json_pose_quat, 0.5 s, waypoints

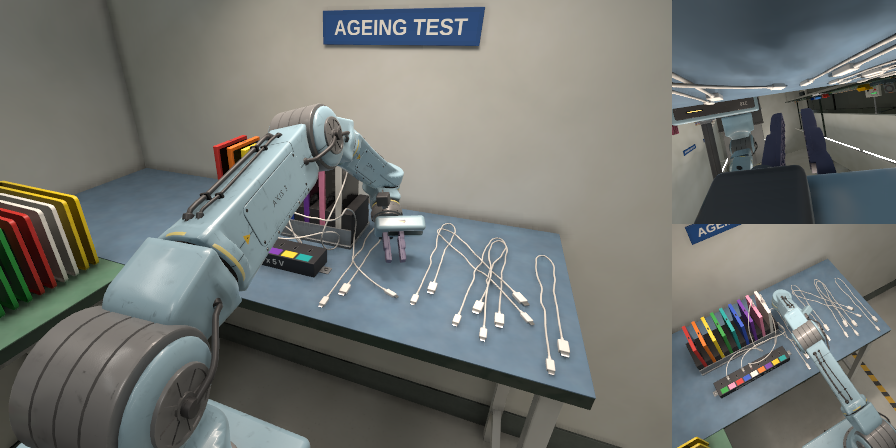R 592 -96 853, -75 -34 -57, 41 -91 0, 18. Camera -77 -248 1271, 82 34 -45, 38 -92 0
{"arm": {"position": [0.592, -0.096, 0.853], "rotation": [0.098, 0.866, 0.188, -0.452], "gripper": 0.018}}

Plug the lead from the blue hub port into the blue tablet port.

{"arm": {"position": [0.559, -0.103, 0.842], "rotation": [0.172, 0.822, 0.330, -0.431]}}
